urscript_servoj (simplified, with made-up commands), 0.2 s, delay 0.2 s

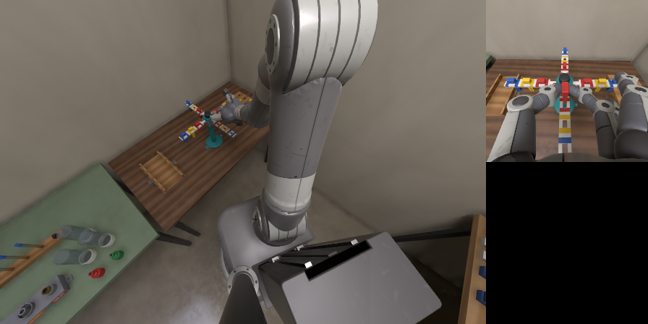R joints 12 13 -2 138 109 48 -72, 619 28 311, 78 39 -49, 44 -90 -2, 8, tips 0 -20 175, 30 95 177, 0 11 178, -30 95 176. Torso joints 755. Base. Camera 3 133 868, 47 -18 -86, -36 -93 0
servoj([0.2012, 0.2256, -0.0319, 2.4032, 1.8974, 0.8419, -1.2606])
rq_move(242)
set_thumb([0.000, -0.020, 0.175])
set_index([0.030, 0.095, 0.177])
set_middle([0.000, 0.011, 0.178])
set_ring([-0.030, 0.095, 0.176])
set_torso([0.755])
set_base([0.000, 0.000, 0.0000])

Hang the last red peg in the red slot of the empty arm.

servoj([0.2007, 0.2605, -0.0340, 2.4088, 1.9219, 0.8819, -1.3246])
rq_move(255)
set_thumb([0.000, -0.013, 0.173])
set_index([0.030, 0.094, 0.177])
set_middle([0.000, -0.001, 0.173])
set_ring([-0.030, 0.094, 0.176])
set_base([0.000, 0.000, -0.0001])
